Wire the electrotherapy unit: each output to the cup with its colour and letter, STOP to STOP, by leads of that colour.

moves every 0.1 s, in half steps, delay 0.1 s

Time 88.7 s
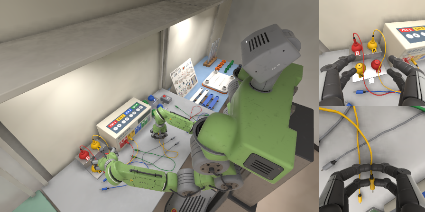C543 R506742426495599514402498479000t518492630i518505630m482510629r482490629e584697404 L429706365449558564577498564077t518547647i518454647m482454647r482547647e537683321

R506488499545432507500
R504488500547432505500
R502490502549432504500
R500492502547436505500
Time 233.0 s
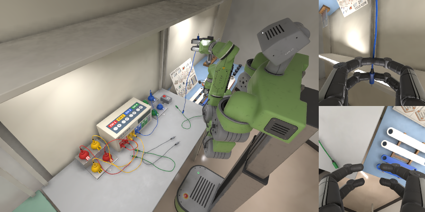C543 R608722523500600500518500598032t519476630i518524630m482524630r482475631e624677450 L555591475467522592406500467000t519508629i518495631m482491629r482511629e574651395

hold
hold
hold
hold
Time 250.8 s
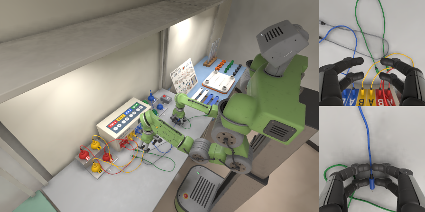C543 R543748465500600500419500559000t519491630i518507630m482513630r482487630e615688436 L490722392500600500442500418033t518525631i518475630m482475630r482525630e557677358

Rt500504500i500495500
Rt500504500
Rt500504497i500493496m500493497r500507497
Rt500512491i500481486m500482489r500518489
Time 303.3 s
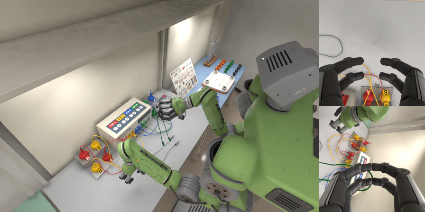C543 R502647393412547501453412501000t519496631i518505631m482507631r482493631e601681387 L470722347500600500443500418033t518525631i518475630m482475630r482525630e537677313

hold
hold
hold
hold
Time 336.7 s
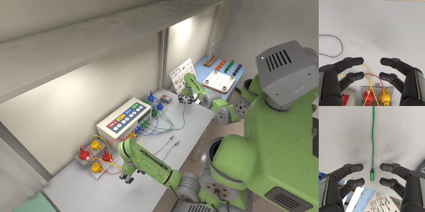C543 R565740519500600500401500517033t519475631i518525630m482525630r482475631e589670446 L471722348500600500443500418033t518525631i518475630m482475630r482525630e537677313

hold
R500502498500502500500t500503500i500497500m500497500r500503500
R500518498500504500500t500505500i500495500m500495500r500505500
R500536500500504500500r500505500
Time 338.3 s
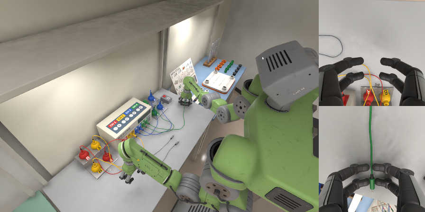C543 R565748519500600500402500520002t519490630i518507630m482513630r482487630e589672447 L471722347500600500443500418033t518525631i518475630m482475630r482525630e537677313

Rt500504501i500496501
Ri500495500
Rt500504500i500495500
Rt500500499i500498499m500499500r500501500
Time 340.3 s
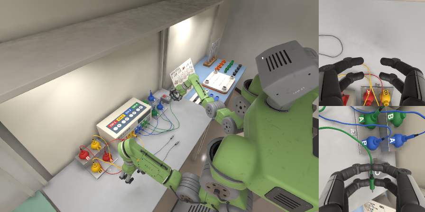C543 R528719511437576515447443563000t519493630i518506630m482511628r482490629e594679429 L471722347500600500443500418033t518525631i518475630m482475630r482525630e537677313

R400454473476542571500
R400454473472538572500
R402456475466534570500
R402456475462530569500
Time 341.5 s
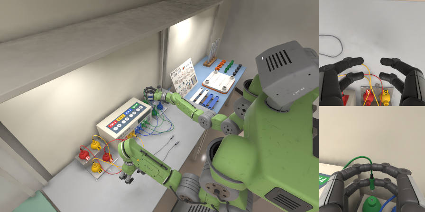C543 R475701501405502533533500595000t519493630i518506631m482511628r482490629e582688420 L471722347500600500443500418033t518525631i518475630m482475630r482525630e537677313

R498528498
R502516498
R502508498
hold
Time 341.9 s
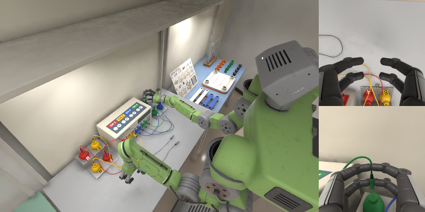C543 R474707502406500533533502594000t519493630i518506631m482511628r482490629e581690422 L471722347500600500443500418033t518525631i518475630m482475630r482525630e538677313

hold
hold
hold
hold
hold
hold
hold
R502498500
hold
hold
hold
R502498498
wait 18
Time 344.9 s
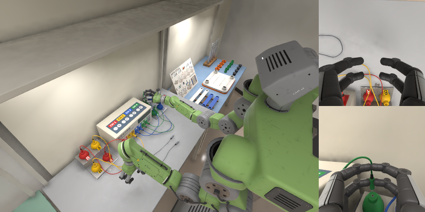C543 R474707502406501533533502594000t519493630i518506631m482511628r482490629e581690422 L471722347500600500443500418033t518525631i518475630m482475630r482525630e537677313

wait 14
R502510498
R502520498502502500500
R502522498
R502518498
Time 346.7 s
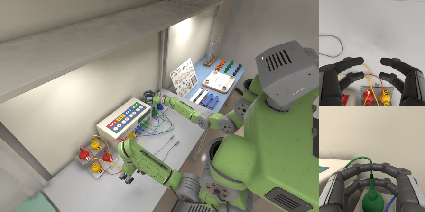C543 R474711502406500534534501594000t519493629i518506631m482511629r482490629e580691422 L471722347500600500443500418033t518525631i518475630m482475630r482525630e537677313

R502524498
R502536498
R502540498
R504542498
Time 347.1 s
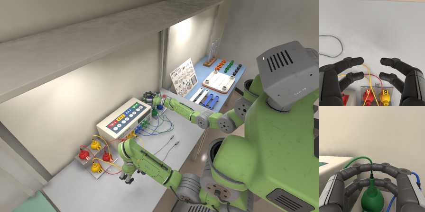C543 R474713502406499534534501594000t519493630i518506631m482510628r482489629e579691423 L471722347500600500443500418033t518525631i518475630m482475630r482525630e537677313

R504540498
hold
hold
R502514498
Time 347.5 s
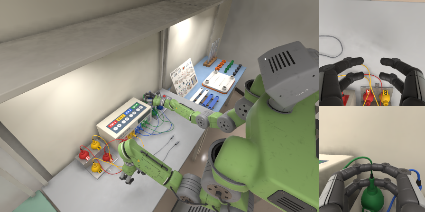C543 R474714502406499534534501594000t519493630i518506631m482510628r482489629e579691424 L471722347500600500443500418033t518525631i518475630m482475630r482525630e537677313

R502498498
R502494498
hold
hold
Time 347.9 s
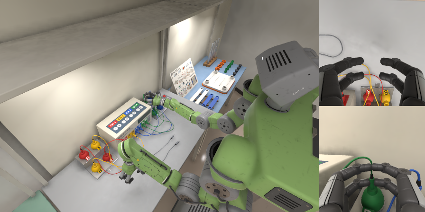C543 R474714502406501534534501594000t519493629i518506631m482511629r482490629e580692422 L470722348500600500443500418033t518525631i518475630m482475630r482525630e537677313

hold
hold
hold
hold
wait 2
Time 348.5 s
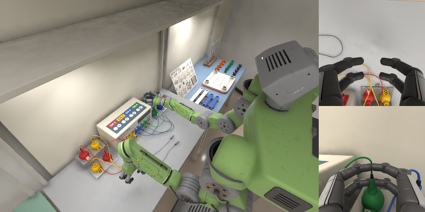C543 R474714502406500534534501594000t519493629i518506631m482511629r482490629e580692422 L471722348500600500443500418033t518525631i518475630m482475630r482525630e538677313

R502498498
R502502498t500514493i500476483m500478488r500522488
Rt500493510i500501506m500500508r500500508
R502500498t500470516i500531515m500525516r500475516
Rt500461514i500541513m500536516r500464516
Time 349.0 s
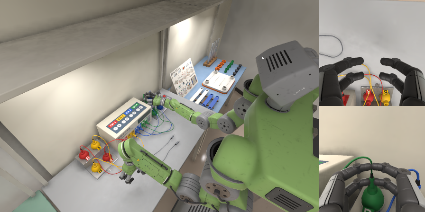C543 R475714501406500534534501594000t519492635i518506635m482511633r482489633e580692422 L471722347500600500442500418033t518525631i518475630m482475630r482525630e538677313

R498500500t499465508i500539510m500538511r500462511
R506500497t500483501i500521502m500521503r500480503
R515498492t500493499i500507500m500507500r500494500
R523496489t500498498
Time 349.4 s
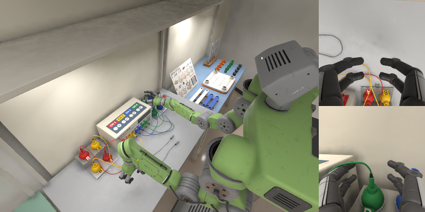C543 R475714501406501534534501594076t519454646i518546647m482548647r482452647e581693421 L470722348500600500443500418033t518525631i518475630m482475630r482525630e537677313

R529496489m500499500
R533494486m500499500
R537492486
R541484485498500496500
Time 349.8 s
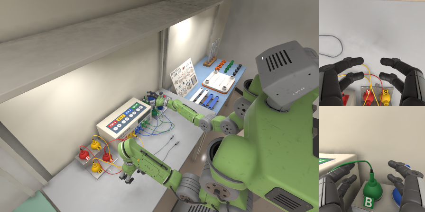C543 R482713499406501534534501594077t518453645i518546647m482546647r482453647e586695417 L471722347500600500443500418033t518525631i518475630m482475630r482525630e537677313

R542476483497500492500t500500501
R546472481497500490500t500500501
R550472478494500487500
R552474476492498479500t500499501r500501500
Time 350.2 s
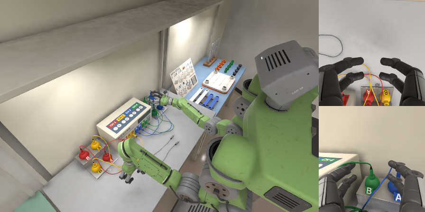C543 R490709496406508534535502594076t518454646i518546647m482546647r482453647e591695412 L470722348500600500443500418033t518525631i518475630m482475630r482525630e537677313

R554478478491498475500e525466475
R552484482491500471500
R551488484488500469500
R548496482488500467500
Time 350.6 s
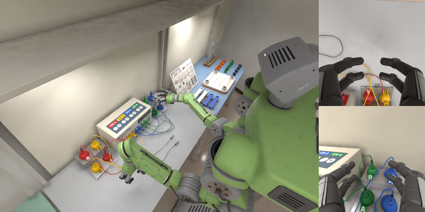C543 R502706492410528533535501594077t518453647i518546647m482546647r482454647e597688405 L471722347500600500443500418033t518525631i518475630m482475630r482525630e538676313

R546494483488500469500
R544496483489500473500 Le496510500
R539500485491500477500
R529500489494498481500
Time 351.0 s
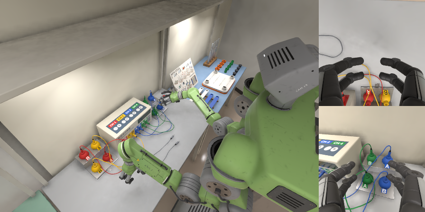C543 R512706488418549530535501593077t518453647i518546647m482546647r482454647e600683402 L471722347500600500442500418033t518525631i518475630m482475630r482525630e537677313

R519498492494498485500
R511500495
hold
hold
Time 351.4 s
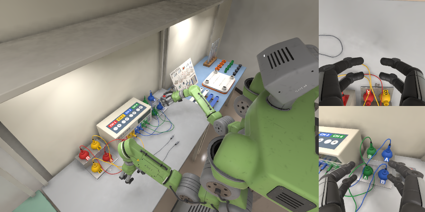C543 R516706487423557528535501594077t518453647i518546647m482546647r482454647e600681402 L471722347500600500443500418033t518525631i518475630m482475630r482525630e537678313

hold
R503506477t500505496i500495496m500494495r500506495
R507514455500496496500t500510491i500489489m500489488r500511488
R508522433500484484500t500512487i500487486m500487485r500513485
R507528419499470472500t500512487i500488487m500489488r500511488
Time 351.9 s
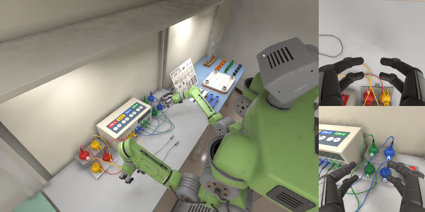C543 R516708481424559526533501595061t518461641i518538641m482537639r482463640e603681397 L471722348500600500443500418033t518525631i518475630m482475630r482525630e537678313

R507534407499456460500t500509492i500490493m500489494r500510494
R507538401500444452500i500495497m500496498r500503498
R509536400502438449500t500503499i500497499m500495499r500504499e476488515
R511536400504436447500t500504500i500497500m500497500r500503500e470490516
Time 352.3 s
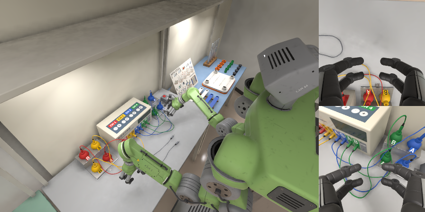C543 R518715463437577507504495600040t518471631i518528631m482527631r482473631e602679397 L471722347500600500443500418033t518525631i518475630m482475630r482525630e537678313

R513534402508434449500t500496504i500495498m500495498r500505498e469490510
R515534402510430450500t500505500i500483494m500484494r500516494e468496502
R519540403515428452500t500502499i500499500m500500501r500501500e475502493
R521542407517432458500m500503502e482504484
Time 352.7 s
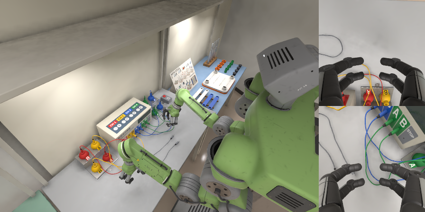C543 R522724441471595490456496590034t518471633i518522629m482521629r482478629e596678397 L471722347500600500443500418033t518525631i518475630m482475630r482525630e537678313

R521546419514440466500e492502481
R519548437511452475500e496508482
R512540462508472485500e499512490
R506534483503488494500
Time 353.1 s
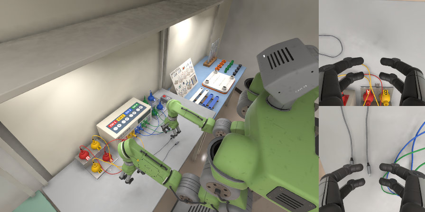C543 R527735424502600496420504560033t518475631i518524630m482524631r482476630e595680393 L471722347500600500443500418033t518525631i518475630m482475630r482525630e537678313

R503522494500496498500
R502512498
R502506498
hold
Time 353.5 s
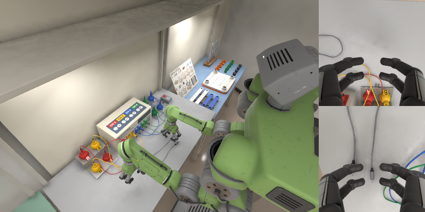C543 R527739422504600497418505557033t518475631i518524630m482524631r482476630e595681392 L471722347500600500443500418033t518525631i518475630m482475630r482525630e537678313

hold
hold
R502520500t500506500i500495500m500495500r500505500
R504538500
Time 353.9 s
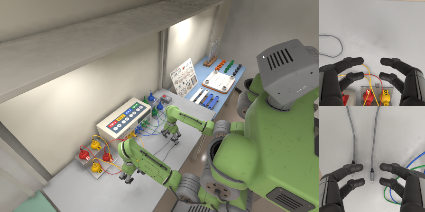C543 R527741422504600497418505557032t518476631i518524630m482524631r482477630e595682392 L471722347500600500443500418033t518525631i518475630m482475630r482525630e537678313

R504538500m500495500
R502528498t500503500i500495500m500495500r500505500
R502516498i500495500m500495500r500505500
Rt500502500i500495500m500495500
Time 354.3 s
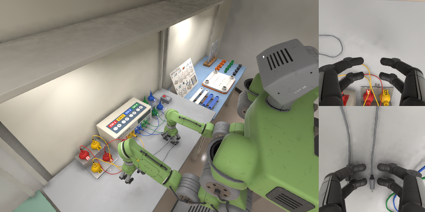C543 R527747422504600497418505557021t518481631i518518630m482518630r482482630e595684392 L470722347500600500443500418033t518525631i518475630m482475630r482525630e537678313

Rt500503500i500496500m500496500r500505500
Rt500504500i500496501m500496501r500505501
Rt500504500i500496501m500496501r500505500
Rt500504500i500496501m500496501r500505500
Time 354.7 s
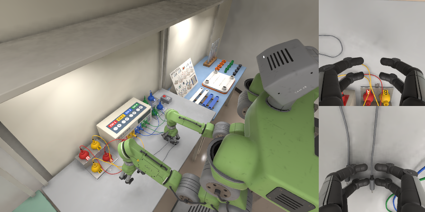C543 R527747422504600497418505557011t518486631i518512630m482513630r482488631e595684392 L471722347500600500443500418033t518525631i518475630m482475630r482525630e537678313

Rt500504499i500495500m500501500r500500499
Rt500504500i500495500
Rt500504500i500495500
Rt500504501i500496501
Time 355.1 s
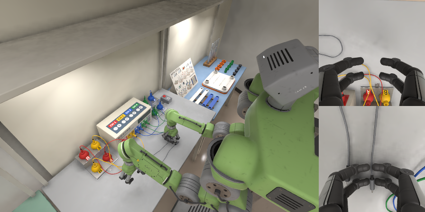C543 R527748422504600497418505557001t518490631i518507630m482513630r482487631e595684392 L471722347500600500443500418033t518525631i518475630m482475630r482525630e537678313

Rt500504500i500496501
Rt500504500i500495500
Rt500505499
Rt500504497i500493496m500494498r500506497
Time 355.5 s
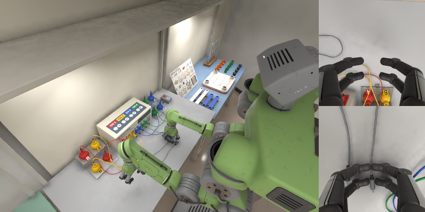C543 R527747422504600497418505557000t518492632i518506632m482514630r482487630e595684392 L471722347500600500443500418033t518525631i518475630m482475630r482525630e537678313

R504500500t500512491i500482487m500482490r500518490
R502484500t500519484i500473476m500473480r500527480
R500462500500498500500t500521482i500471473m500472478r500528478
R498446502495480505500t500520483i500471474
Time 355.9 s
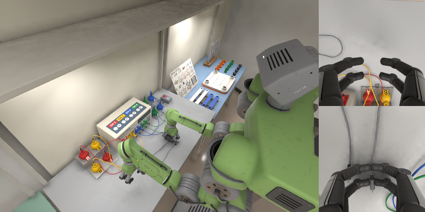C543 R527744422504600497418505557000t518493630i518505630m482511629r482490629e595683392 L470722347500600500443500418033t518525631i518475630m482475630r482525630e537678313

R495442509487460510500m500473479
R484446522482444516500
R474458533480434520500
R468474538481428526500
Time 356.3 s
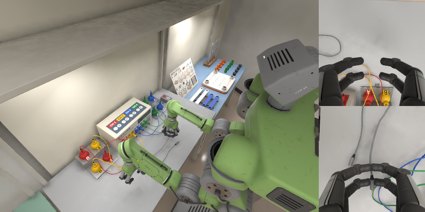C543 R524733426496599485402499521000t518494630i518505630m482511629r482490629e592680396 L471722347500600500443500418033t518525631i518475630m482475630r482525630e537678313

R466488540485428530500
R469496542490430533500
R470502540492432537500
R472510539496434539500
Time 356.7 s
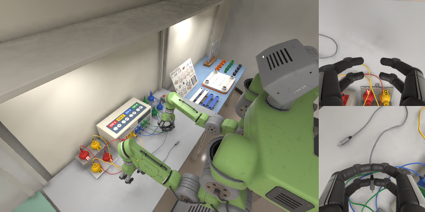C543 R516732435484594470408475471000t518494630i518505630m482511629r482490629e586681405 L470722347500600500443500418033t518525631i518475630m482475630r482525630e537678313

R472518539498438538500
R470520538500444538500
R468516536504452534500
R464510534505464526500
